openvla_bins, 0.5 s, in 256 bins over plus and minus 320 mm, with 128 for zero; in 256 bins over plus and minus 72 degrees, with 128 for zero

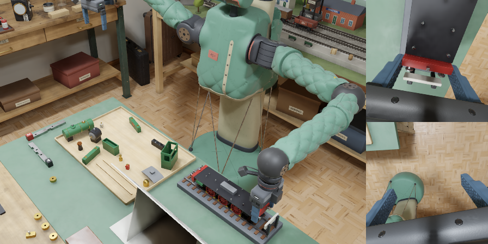R -410 -459 1809, 0 80 60, -79 -37 49, 110. L 253 282 1226, -1 80 60, 70 -42 57, 76. Base. Camera 1047, 1 -80 -60

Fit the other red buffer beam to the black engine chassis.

128 128 128 128 128 128 255 128 132 131 128 128 128 152 128 128 128
